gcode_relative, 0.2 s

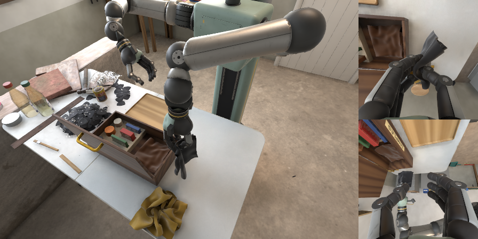R 466 -148 242, 8 74 -66, -100 4 -8, 38, tips 0 -29 145, 23 28 147, 0 27 147, -23 28 146. L 613 154 181, 8 0 -100, -17 99 -1, 0, tips 0 9 146, 23 2 146, 0 -9 149, -23 3 144. Base. Camera 885 418 729, -49 -46 -74, -64 77 -4

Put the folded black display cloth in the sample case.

T1 G91 G1 X0.0 Y0.0 Z0.0 A0.0 B0.0 C0.0 S39.5
T2 G91 G1 X5.0 Y-1.2 Z-11.3
